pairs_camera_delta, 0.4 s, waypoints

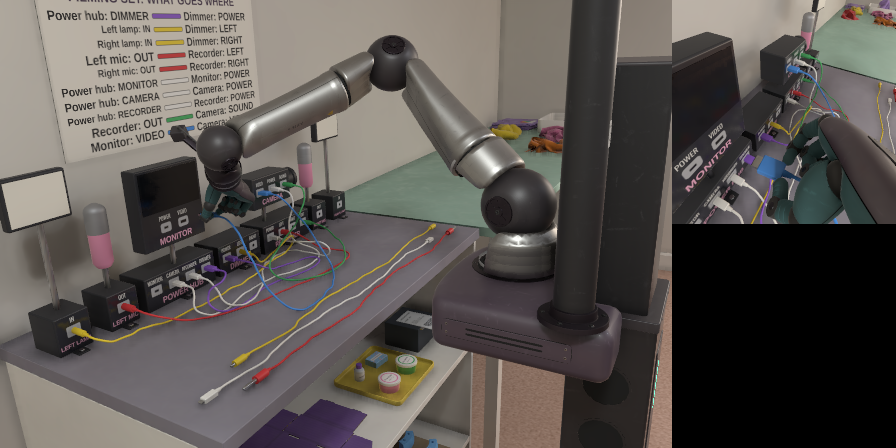R -247 -10 1181, -42 77 48, 42 -30 86, 8, tips 18 31 107, 18 62 108, 7 45 63, -11 43 55, -22 42 51. Base. Camera 519, -5 -95 -30

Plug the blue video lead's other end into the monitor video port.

position x=-40 y=+15 z=+51 rotation rx=+0.4 ry=+7.4 rz=+2.2 grip=-8 thumb thumb_x=+0 thumb_y=+7 thumb_z=-3 index index_x=+1 index_y=-9 index_z=-4 middle middle_x=+0 middle_y=+0 middle_z=+1 ring ring_x=+0 ring_y=+0 ring_z=+0 little little_x=+1 little_y=-1 little_z=+1 | base forward=+0 left=+0 turn_left=+0.0
